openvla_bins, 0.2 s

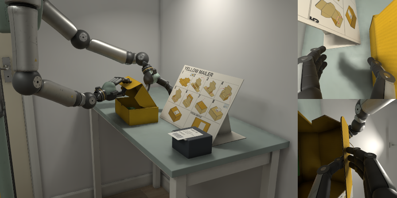R -113 -76 1562, 69 -36 62, -18 -93 -33, 0, tips 0 -9 144, 23 5 145, 0 7 145, -23 8 147. L 61 -15 1677, 42 88 -21, -90 37 -24, 108, tips 0 63 145, 23 -62 147, 0 -62 147, -23 -63 147. Base. Camera 526, 0 -96 -27

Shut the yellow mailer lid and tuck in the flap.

128 129 129 128 128 128 0 128 129 128 128 129 129 128 128 128 128 127 127 128 128 128 128 128 128 230 128 129 127 128 128 128 128 128 128 128 128 128 128 128 128
